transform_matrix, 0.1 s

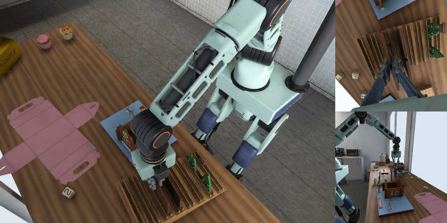R 565 91 974, 0 0 -100, -99 17 0, 6. Base. Camera 727 341 1690, -40 -48 -78, -77 63 0
matrix: -0.172 -0.985 0.002 0.565 -0.985 0.172 -0.004 0.091 0.004 -0.003 -1.000 0.974; gripper: 0.006
base: 0.000 0.000 0.000

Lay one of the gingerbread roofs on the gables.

matrix: -0.159 -0.987 -0.002 0.564 -0.987 0.159 -0.008 0.089 0.008 0.000 -1.000 1.014; gripper: 0.004
